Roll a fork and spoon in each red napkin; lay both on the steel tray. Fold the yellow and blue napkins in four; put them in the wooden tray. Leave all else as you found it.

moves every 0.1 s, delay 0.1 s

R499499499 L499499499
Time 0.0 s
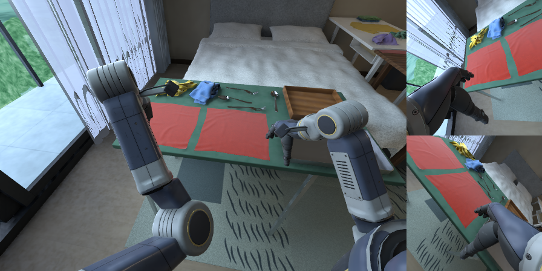C544 R561612350500600500480500598096t515488623i521606624m504606625r487607622l472604602e598614279 L458594355500600500520500402096t515512623i521394624m504394625r487393622l472396602e492595283 E489544

R499496499 L499497499
R499489499e500490501 L499490499e500491501
R500481499e500482500 L499481498e500482500
R500476498e500478500 L499476498e500477500
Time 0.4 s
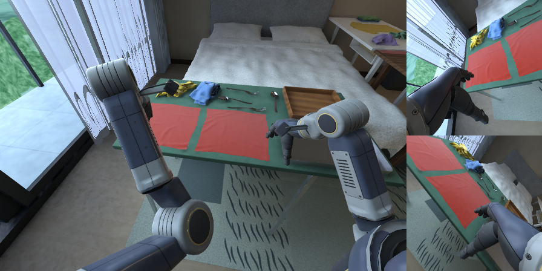C544 R561611350500600500480500598096t515488623i521606624m504606625r487607622l472604602e599613279 L458593354500600500520500402096t515512623i521394624m504394625r487393622l472396602e491594283 E489544

R499477498e500478501 L499477498e500478501
R499480499e499480500 L500481499e499480500
R499488499e499486498 L499488499e499487499
Re499495498 L499496499
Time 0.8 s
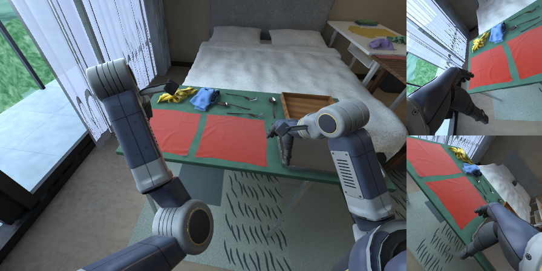C544 R561612350500600500480500598096t515488623i521606624m504606625r487607622l472604602e599614279 L458593355500600500520500402096t515512623i521394624m504394625r487393622l472396602e491595283 E489544

hold
hold
hold
hold
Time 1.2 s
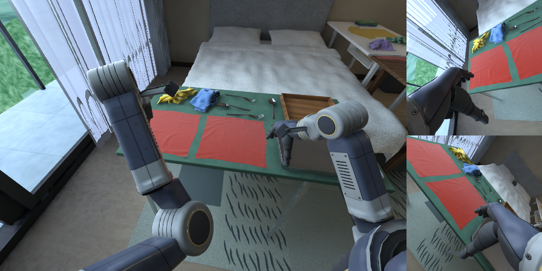C544 R561612350500600500480500598096t515488623i521606624m504606625r487607622l472604602e598614279 L458594355500600500520500402096t515512623i521394624m504394625r487393622l472396602e491595282 E489544

B502500499
B507499496
B514498491
B523496486
B531495482
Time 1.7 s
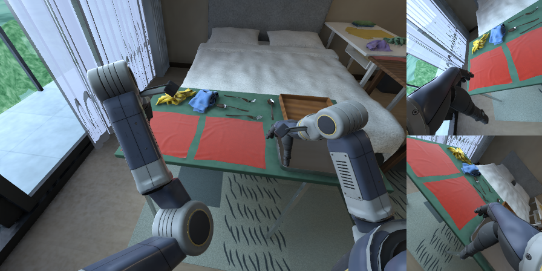C543 R561612351500600500480500598096t515488623i521606624m504606625r487607622l472604602e599614281 L458593355500600500520500402096t515512623i521394624m504394625r487393622l472396602e492595286 E489544

B538493478
B544492474
B549492470
R500499499 B552491468
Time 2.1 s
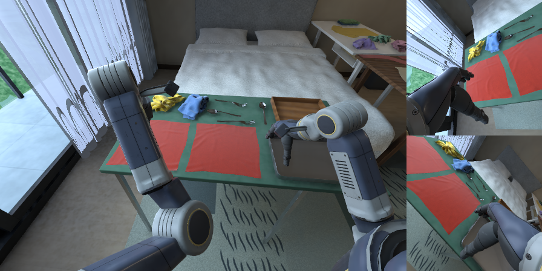C543 R561612351500600500480500598096t515488623i521606624m504606625r487607622l472604602e599614281 L458594355500600500520500402096t515512623i521394624m504394625r487393622l472396602e492595286 E489544

B555490467
B557489466
B558490465
B558490465
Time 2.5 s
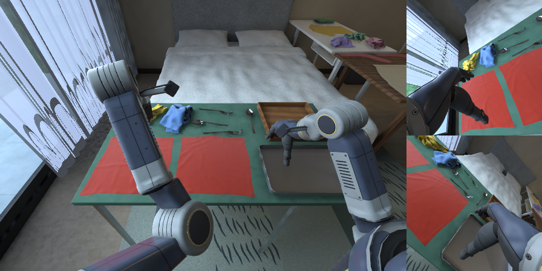C544 R561612350500600500480500598096t515488623i521606624m504606625r487607622l472604602e600614280 L458594355500600500520500402096t515512623i521394624m504394625r487393622l472396602e493595286 E489544

B560490470
B555490470
B550490468
B544492473
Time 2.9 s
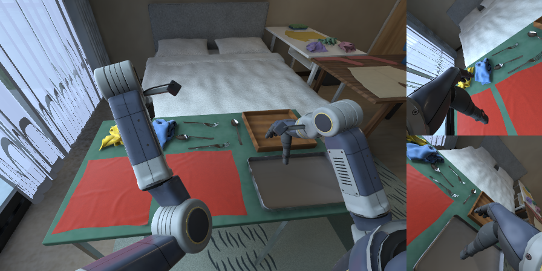C542 R560613357499600500480500598096t515488623i521606624m504606625r487607622l472604602e595615291 L457593361499600500520500402096t515512623i521394624m504394625r487393622l472396602e487596296 E489544

B536495477
B528496481
B520497486
B513497491
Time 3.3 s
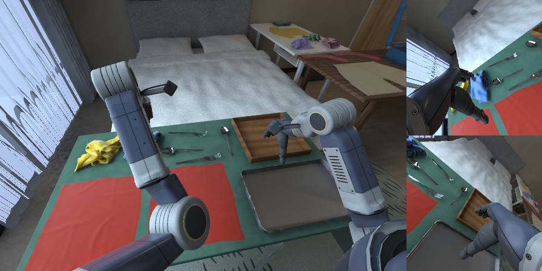C542 R560612356500600500480500598096t515488623i521606624m504606625r487607622l472604602e597615288 L457594360500600500520500402096t515512623i521394624m504394625r487393622l472396602e489596292 E489544

B506499496
hold
hold
hold
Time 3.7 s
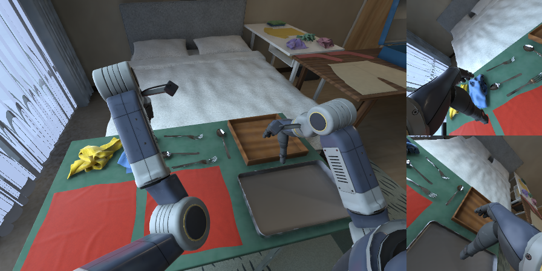C542 R559613357500600500480500598096t515488623i521606624m504606625r487607622l472604602e596614288 L457594361500600500520500402096t515512623i521394624m504394625r487393622l472396602e488596291 E489544

hold
hold
hold
hold
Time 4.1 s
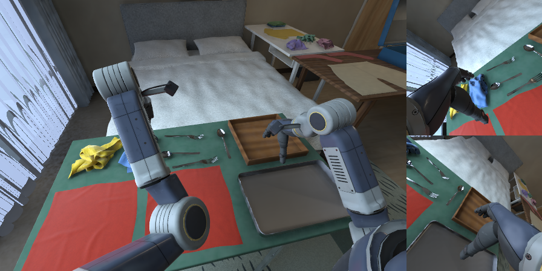C542 R560613357500600500480500598096t515488623i521606624m504606625r487607622l472604602e596615289 L457594361500600500520500402096t515512623i521394624m504394625r487393622l472396602e488596292 E489544

hold
hold
L499502502
R499502502 E511513
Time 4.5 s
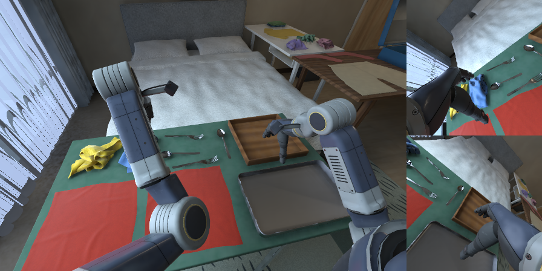C542 R559613357500600500480500598096t515488623i521606624m504606625r487607622l472604602e596615289 L457594361500600500520500402096t515512623i521394624m504394625r487393622l472396602e488596292 E489544

E529534
E544552
E543552
hold
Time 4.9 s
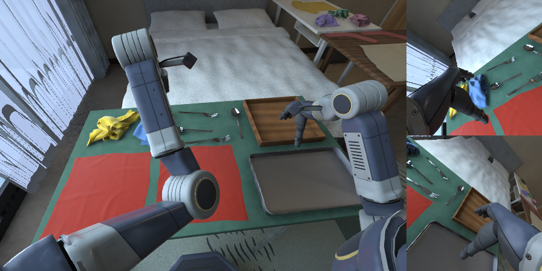C552 R577610349500600500494500600096t515488623i521606624m504606625r487607622l472604602e604611276 L476591368500600500506500400096t515512623i521394624m504394625r487393622l472396602e497593295 E497554

hold
hold
hold
hold
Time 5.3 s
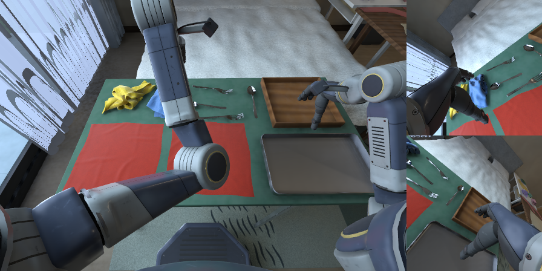C555 R583608347500600500499500600096t515488623i521606624m504606625r487607622l472604602e605610272 L483590370500600500501500400096t515512623i521394624m504394625r487393622l472396602e500592296 E500557

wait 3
Li501500500r500505501
Lm501500500r500528499l501515506
Li502500500m502500500r501560477l505546502
Lr502558452l507563477
Lr505533448l506546454
